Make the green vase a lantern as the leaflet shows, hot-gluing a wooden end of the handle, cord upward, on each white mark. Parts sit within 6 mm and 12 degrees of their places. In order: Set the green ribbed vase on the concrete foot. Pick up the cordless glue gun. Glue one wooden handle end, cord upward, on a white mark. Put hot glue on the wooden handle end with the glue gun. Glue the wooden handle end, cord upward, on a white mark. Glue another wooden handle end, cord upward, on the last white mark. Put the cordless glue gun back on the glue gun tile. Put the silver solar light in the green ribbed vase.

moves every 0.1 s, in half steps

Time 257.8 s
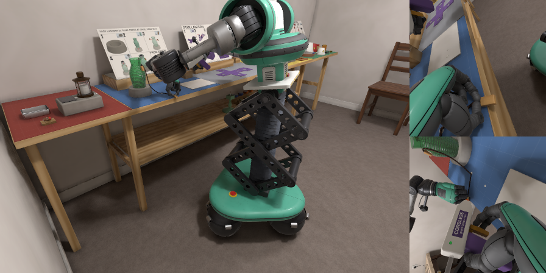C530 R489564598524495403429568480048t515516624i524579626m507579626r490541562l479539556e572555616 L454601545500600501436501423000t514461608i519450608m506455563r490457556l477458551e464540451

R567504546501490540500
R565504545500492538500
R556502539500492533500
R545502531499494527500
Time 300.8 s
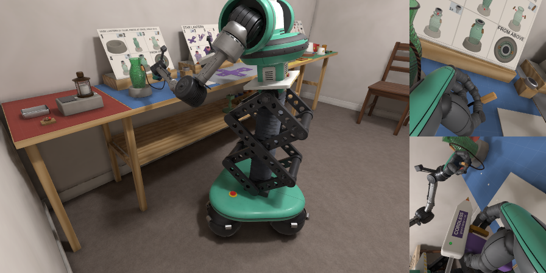C530 R504565608530504405414544475049t515515624i524579626m507579626r490541562l479539556e582555617 L441576573547547575585500447000t517461607i519449608m507455563r490457556l478458551e482563451

L501502499493504507500
L504506496486510515500
L505508494479514522500
L507510493477516525500
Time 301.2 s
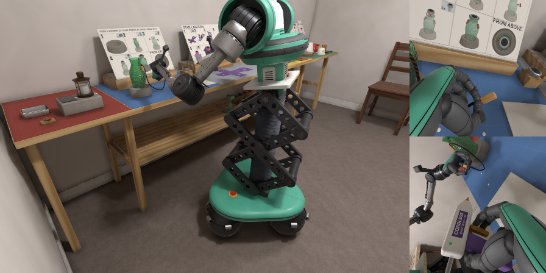C530 R504565608530504405414544475049t515515624i524579626m507579626r490541562l479539556e582555617 L442578572546560566580504441000t517461607i519449608m507455563r490457556l478458551e480561451

L508512494477516525500e476476499
L510512493477516525500
L510512493475516526500
L510512493475518526500
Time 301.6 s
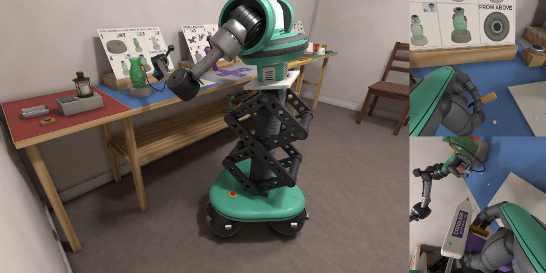C530 R504565608530504405414544475049t515515624i524579626m507579626r490541562l479539556e582555617 L444582570540578549572507431000t517461607i519449608m507455563r490457556l478458551e476557451

L508512494477518525500
L508512494477516525500
L511514494477516525500
L511516494477516525500
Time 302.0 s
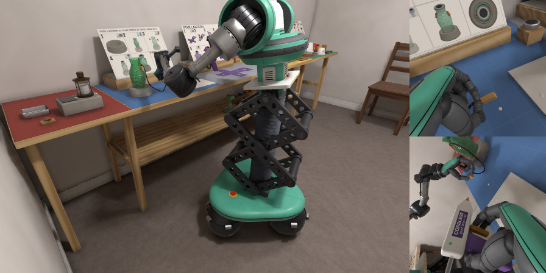C530 R504565608530504405414544475049t515515624i524579626m507579626r490541562l479539556e582555617 L445586568529591530562506422000t517461607i519449608m507455563r490457556l478458551e473554453

L511522494475516526500
L513530493474516525500
L513532493475516523500
L513532493478516523500
